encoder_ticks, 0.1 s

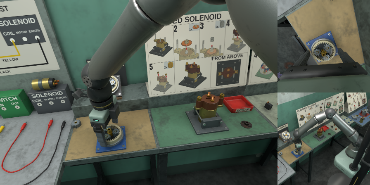R joints -26 48 21 91 -22 45 -13, 480 373 45, 1 0 -100, 94 -35 0, 97. Torso joints 519. Camera 55 283 488, 82 -5 -57, -11 -99 -7
1752,2594,2286,3078,1797,2563,1895,97,519

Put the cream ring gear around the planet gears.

1759,2555,2299,3083,1811,2596,1888,97,519
